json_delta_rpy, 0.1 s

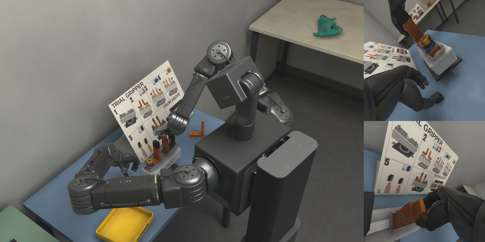R 437 -58 902, 0 0 -100, 82 -58 0, 19, tips 13 23 104, 19 55 105, 5 55 104, -8 34 54, -18 33 49. L 479 138 826, 0 0 -100, -17 99 -1, 28, tips 12 -19 104, 20 -60 105, 6 -59 105, -8 -34 55, -18 -33 49. Base. Camera -456 753 2035, 55 -53 -65, -70 -71 -1

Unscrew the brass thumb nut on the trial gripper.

{"right": {"position": {"x": 0.3, "y": 0.1, "z": 0.6}, "rotation": {"roll": 0.0, "pitch": 0.1, "yaw": 11.4}, "grip": 0.03, "thumb": {"thumb_x": -2.3, "thumb_y": -5.0, "thumb_z": 6.6}, "index": {"index_x": 0.9, "index_y": 3.7, "index_z": 2.6}, "middle": {"middle_x": -0.2, "middle_y": 3.6, "middle_z": 2.5}, "ring": {"ring_x": 0.0, "ring_y": 0.1, "ring_z": -1.2}}}
